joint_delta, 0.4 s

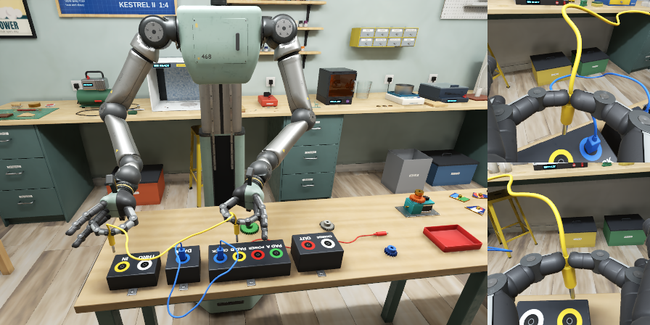R joints 5 38 -37 86 28 -7 129, 678 -319 175, 99 1 -17, 2 -100 2, 2, tips 0 -13 129, 23 80 145, 0 7 131, -23 80 144. L joints 17 18 -53 81 20 -7 118, 677 0 181, 89 -42 -16, -42 -91 0, 0, tips 0 11 129, 23 -78 145, 0 -7 130, -23 -78 145. Torso joints 873. Base. Camera 1262 -48 631, -90 11 -43, 12 99 0

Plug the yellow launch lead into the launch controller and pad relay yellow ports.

R515453503395510581528498t500504498i500499500m500494497r500498501 L507443497383519593511500t500493496i500500500m500511493r500500500 B500500500
